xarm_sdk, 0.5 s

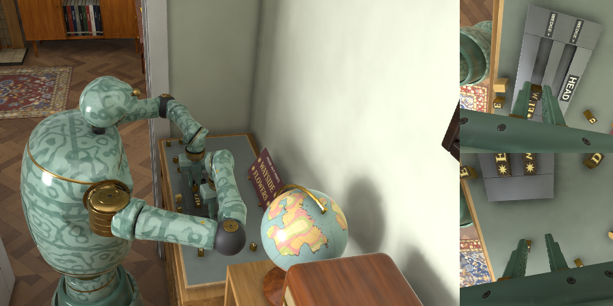R 430 -109 934, 0 0 -100, 100 5 0, 29. L 407 81 920, 0 0 -100, 99 -13 0, 19. Base. Camera 58 -1117 1941, 30 76 -58, 94 -33 5
right.set_servo_cartesian([429.6, -109.5, 934.3, 179.9, -0.1, 92.6])
right.set_gripper_position(223)
left.set_servo_cartesian([407.0, 81.1, 919.6, -179.9, 0.3, 82.7])
left.set_gripper_position(146)
base.move(0.0, 0.0, 0.0)

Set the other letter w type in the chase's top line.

right.set_servo_cartesian([429.4, -110.1, 933.8, 179.9, -0.1, 92.6])
left.set_servo_cartesian([407.9, 80.0, 901.5, -179.9, 0.3, 82.7])
left.set_gripper_position(61)
base.move(-0.1, 0.2, 0.0)
